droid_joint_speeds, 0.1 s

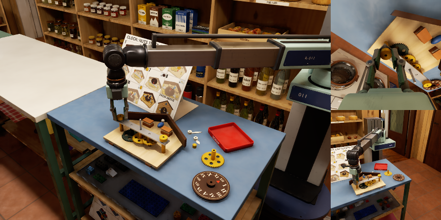R joints 38 94 223 223 0 -94 98, 758 -562 91, 0 0 -100, -69 72 0, 27. Torso joints 584. Base. Camera 1303 66 621, -67 -52 -53, -61 79 0

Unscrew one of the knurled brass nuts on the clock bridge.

[0.00, 0.00, 0.000, 0.000, 0.00, 0.00, -2.24, 0.82, 0.000, 0.000, 0.000, 0.00]
